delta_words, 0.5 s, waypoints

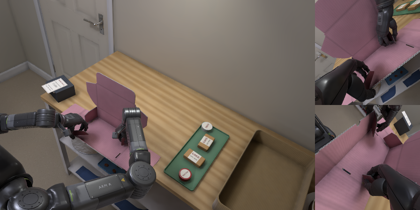R -48 1002 748, 38 92 -10, -74 36 56, 14, tips 22 57 116, 22 74 124, 4 97 122, -12 108 121, -28 103 103. L -284 972 765, 6 100 7, -62 9 -78, 40, tips 15 -14 125, 24 -79 126, 7 -60 126, -10 -40 66, -21 -39 60. Base. Camera 1893, 7 70 71, 100 -9 0

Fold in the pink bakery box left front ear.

R right 5 down 17 near 6 tipnear 3 tipright 2 close 14t499509494i500494500m502502501r499499501l500501500 L right 2 down 1 near 6 close 27t501490499i500506499m499505498r500500495l501499495 B500500500
